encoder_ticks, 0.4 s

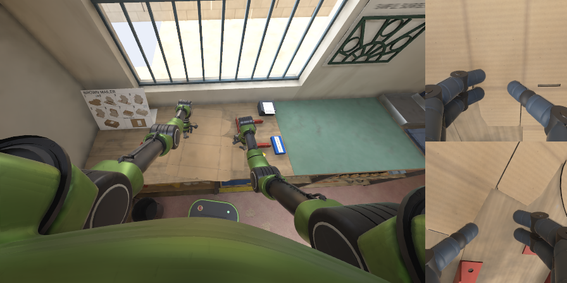R joints -12 22 61 -9 -105 -25, 576 -119 54, 21 18 -96, 78 56 28, 40, tips 0 -29 145, 12 27 147, -12 27 147. L joints 3 42 27 -5 -106 -10, 603 247 62, 4 -3 -100, -99 12 -4, 25, tips 0 22 146, 12 -20 146, -12 -20 146. Torso joints 762. Base. Camera 99 7 948, 46 6 -88, 12 -99 0
1917,2300,2738,1947,853,1764,40,0,-29,145,12,27,147,-12,27,147,2077,2520,2361,1996,838,1937,25,0,22,146,12,-20,146,-12,-20,146,762,0,0,2048

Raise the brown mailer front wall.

1881,2349,2670,1926,927,1695,40,0,-30,146,12,28,147,-12,28,147,2174,2408,2559,1866,912,1592,25,0,22,146,12,-20,146,-12,-20,146,762,0,0,2048
